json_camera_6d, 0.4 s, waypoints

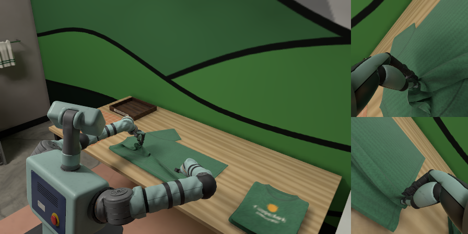R 113 357 1467, -3 89 45, 62 -34 70, 0, tips 12 32 105, 18 42 105, 4 43 105. L -221 168 1798, -3 89 45, -62 34 -70, 0, tips 13 -31 106, 18 -42 105, 4 -39 104. Base. Camera 1020, 3 -89 -45
{"right": {"position": [0.113, 0.357, 1.467], "rotation": [-0.781, -0.305, 0.545, 0.624, -0.338, 0.705], "gripper": 0.000, "thumb": [0.012, 0.032, 0.105], "index": [0.018, 0.042, 0.105], "middle": [0.004, 0.043, 0.105]}, "left": {"position": [-0.221, 0.168, 1.798], "rotation": [0.780, 0.305, -0.546, -0.625, 0.336, -0.705], "gripper": 0.000, "thumb": [0.013, -0.031, 0.106], "index": [0.018, -0.042, 0.105], "middle": [0.004, -0.039, 0.104]}, "base": [0.000, 0.000, 0.000]}

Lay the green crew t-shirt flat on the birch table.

{"right": {"position": [0.114, 0.359, 1.468], "rotation": [-0.780, -0.306, 0.546, 0.625, -0.338, 0.704], "gripper": 0.000, "thumb": [0.019, 0.072, 0.080], "index": [0.014, 0.014, 0.089], "middle": [0.004, 0.029, 0.097]}, "left": {"position": [-0.220, 0.172, 1.801], "rotation": [0.780, 0.305, -0.546, -0.625, 0.338, -0.704], "gripper": 0.000, "thumb": [0.019, -0.073, 0.079], "index": [0.014, -0.015, 0.088], "middle": [0.005, -0.029, 0.097]}, "base": [0.000, 0.000, 0.000]}
